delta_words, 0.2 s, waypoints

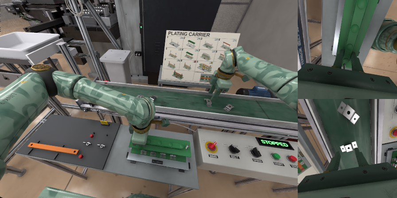R 346 413 431, 0 100 0, -16 0 -99, 45. L -25 466 201, 1 100 0, -16 0 -99, 24. Base. Head 9 46. Camera 1373, 0 72 70, 100 0 0

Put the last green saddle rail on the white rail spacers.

R right 0 tipaway 0 L left 1 down 3 cw 1 close 24 B500500500 E502500
